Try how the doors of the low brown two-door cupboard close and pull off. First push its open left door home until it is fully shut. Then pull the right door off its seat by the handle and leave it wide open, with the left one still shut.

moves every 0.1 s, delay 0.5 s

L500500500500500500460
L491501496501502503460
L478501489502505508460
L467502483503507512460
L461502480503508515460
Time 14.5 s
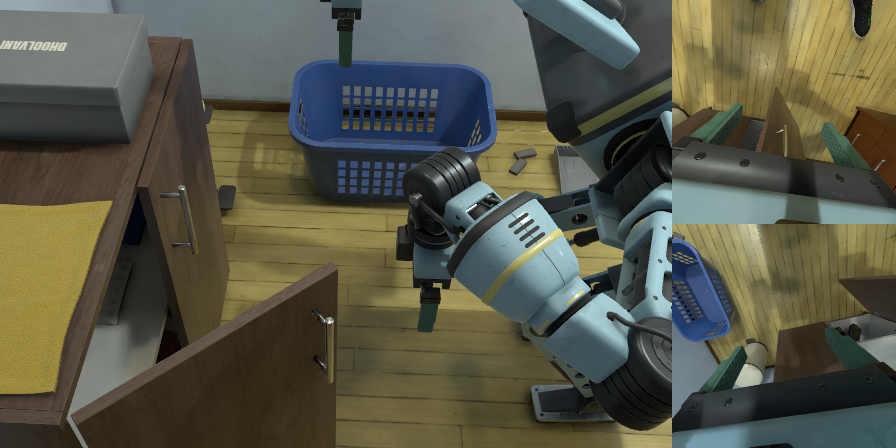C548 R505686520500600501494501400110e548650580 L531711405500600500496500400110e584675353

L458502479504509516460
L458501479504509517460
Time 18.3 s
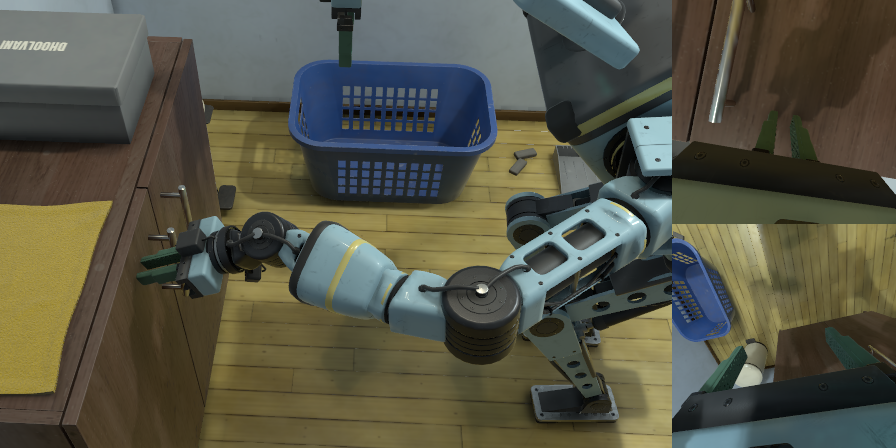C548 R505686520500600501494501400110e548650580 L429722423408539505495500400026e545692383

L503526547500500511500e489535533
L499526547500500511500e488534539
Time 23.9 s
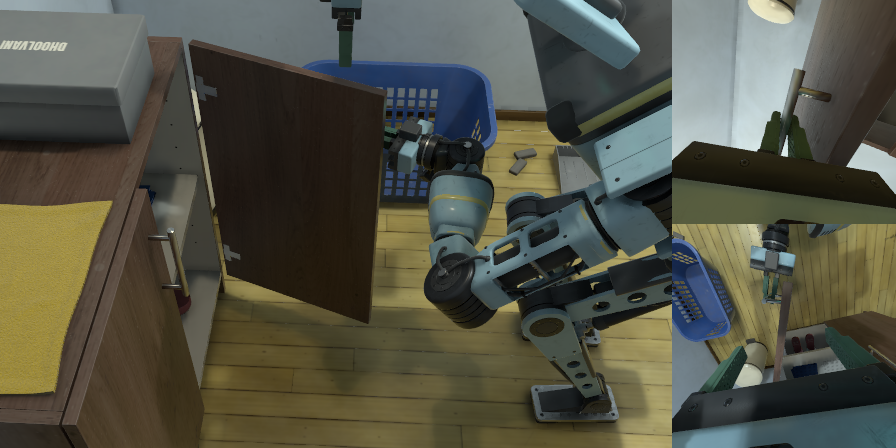C548 R505686520500600501494501400110e548650580 L512743529410502544456500410012e551740429

hold
L505499497
L514499493
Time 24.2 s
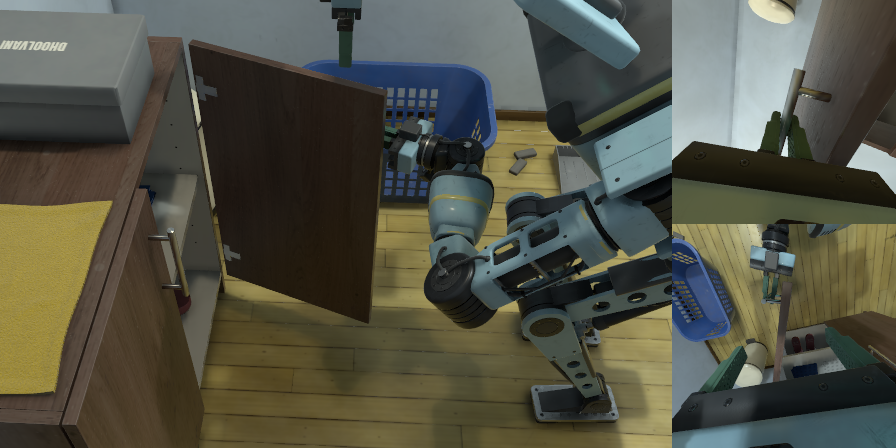C548 R505686520500600501494501400110e548650580 L512743529411502545455500411012e551740428

L525500487
L535500483e509509487
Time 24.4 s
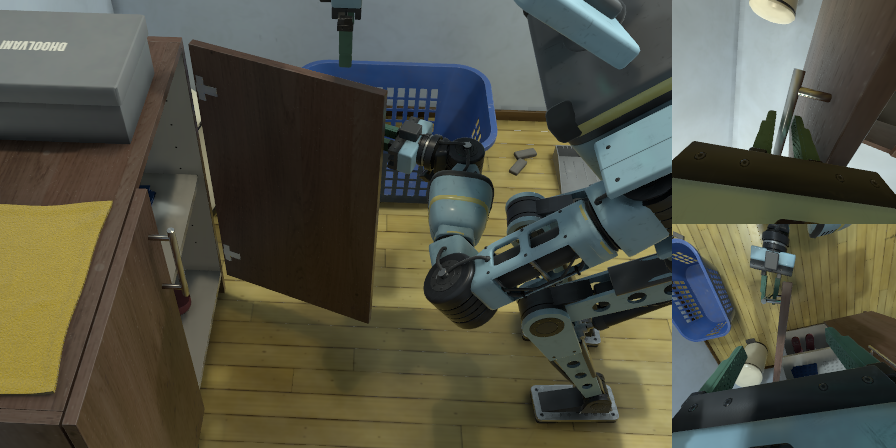C548 R505686520500600501494501400110e548650580 L512743529411502545455499411029e551740428

L540500479500501500471e510508484
L539500476500503500500e511508479
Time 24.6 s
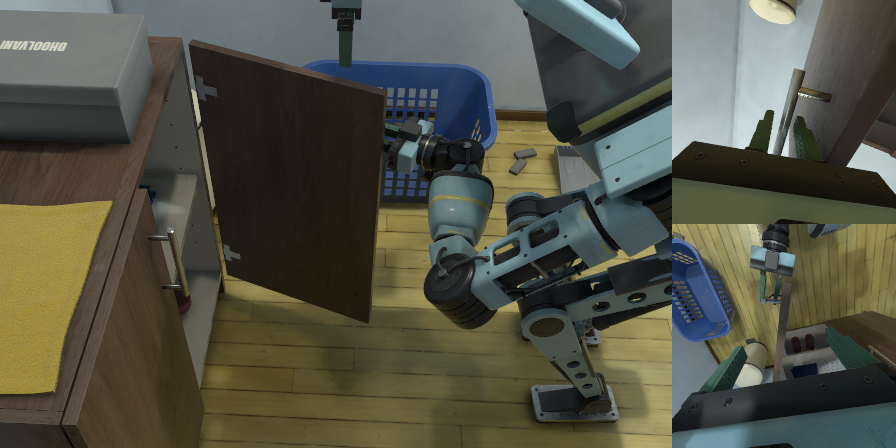C548 R505686520500600501494501400110e548650580 L513743529411502545455500411029e551740428

L527501471501503500500e508503471
L508501465500502501500e503493461
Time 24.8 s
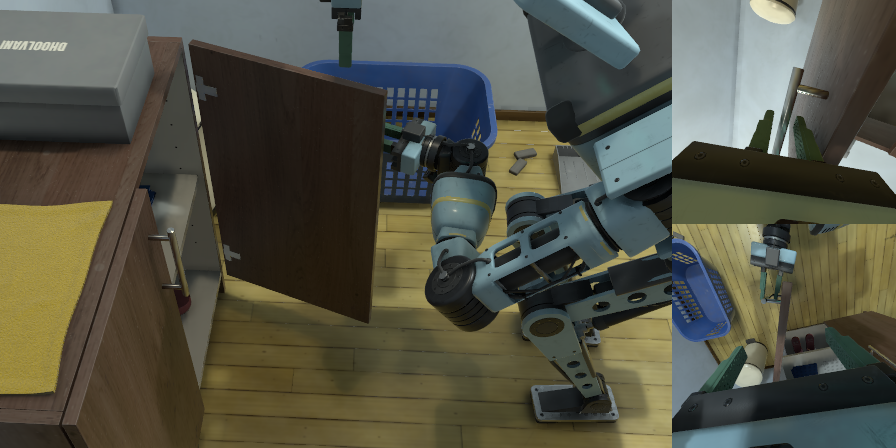C548 R505686520500600501494501400110e548650580 L515743528411502545455500411029e552741427

L491500462500502501500e500484455
L482500463500503500500e499479453
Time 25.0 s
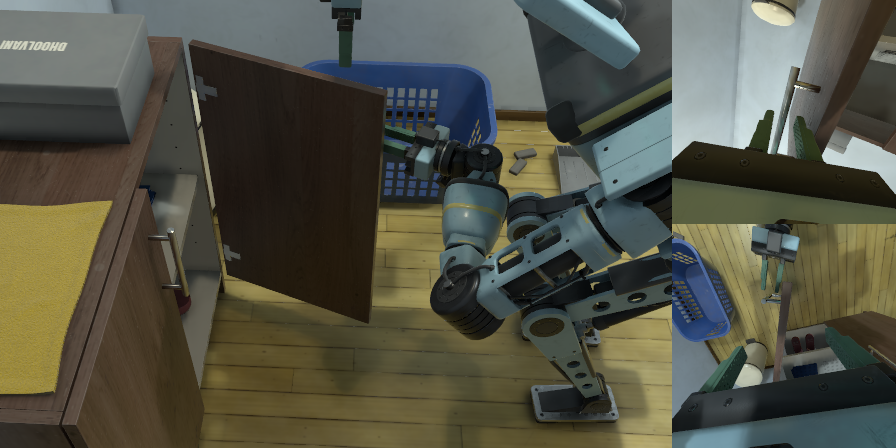C548 R505686520500600501494501400110e548650580 L523743524411502546454500411029e554743424

L474500474500503500500e497478463
L465500489500502500500e492479481
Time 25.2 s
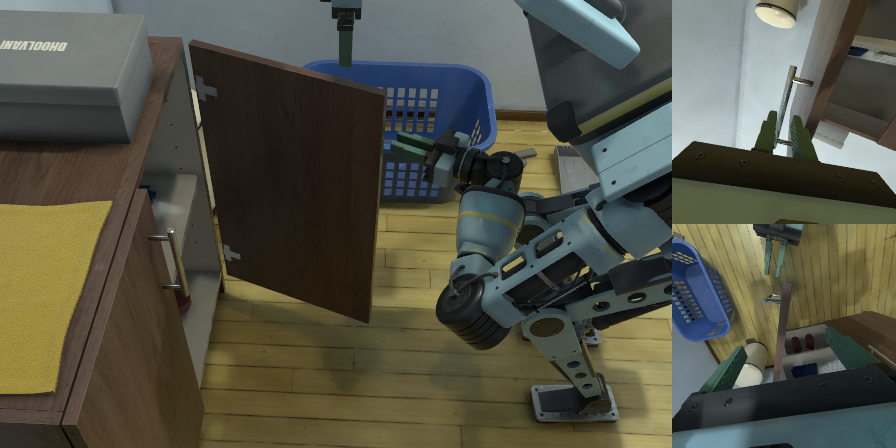C548 R505686520500600501494501400110e548650580 L533743517412503548452500412006e557745416

L462500505500502500500e488484498
L463500516500502500500e486489510
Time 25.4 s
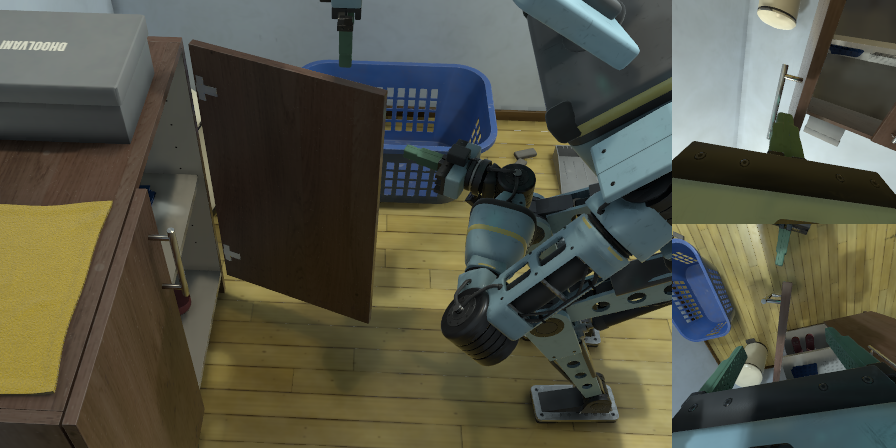C548 R505686520500600501494501400110e548650580 L534743511413502549451500413000e557743412

L473499523500502500500e487495518
L487500526500503500500e489500522
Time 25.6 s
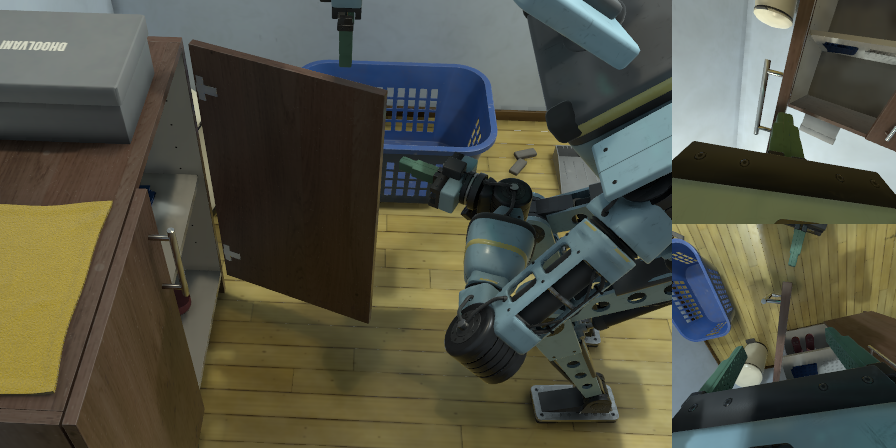C548 R505686520500600501494501400110e548650580 L529743502414502551449500414000e557736398

L501500530500504500500e492503523
L509500533500506500500e494503524
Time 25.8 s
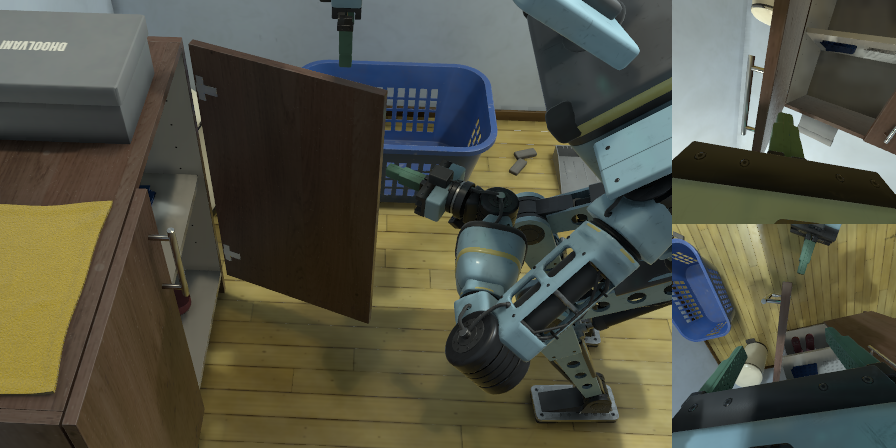C548 R505685520500600501494501400110e548650580 L521743501415502553447500415000e554733397

L514500538500508500500e494502526
L515500542500510500500e493502528
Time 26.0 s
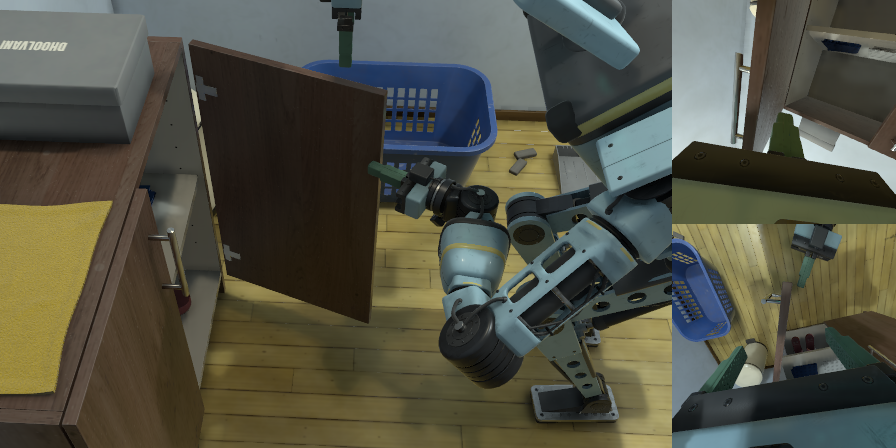C548 R505686520500600501494501400110e548650580 L515743504416502554446500416000e553732399

L514500540500510500500e493501526
L510500533500509500500e495499522
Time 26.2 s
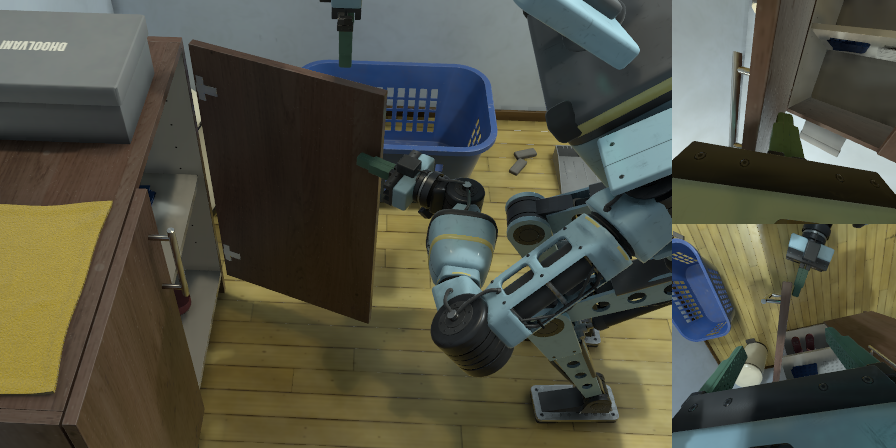C548 R505686520500600501494501400110e548650580 L511743509417502555445500417000e550732403

L507500528500507499500e496498519
L505500527500506499500e496497518
